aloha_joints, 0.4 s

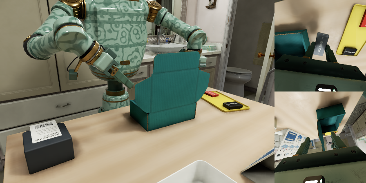R joints 50 38 -33 78 124 -102 -33, 537 -205 210, 5 71 -70, -100 6 -1, 70. L joints 58 38 -64 100 102 -119 72, 456 194 128, 0 1 -100, 38 92 1, 35. Torso joints 388. Base. Camera 1047 -460 372, -81 49 -33, 51 86 0
[1.013, 0.659, -1.122, 1.751, 1.788, -2.073, 1.259, 0.32, 0.874, 0.657, -0.578, 1.368, 2.166, -1.788, -0.584, 0.64, 0.388, 0.000, 0.000, 0.000]

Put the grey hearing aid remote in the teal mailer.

[1.101, 0.318, -1.241, 1.564, 1.762, -2.093, 1.769, 0.30, 0.875, 0.657, -0.578, 1.367, 2.167, -1.788, -0.584, 0.64, 0.387, 0.000, 0.000, 0.000]
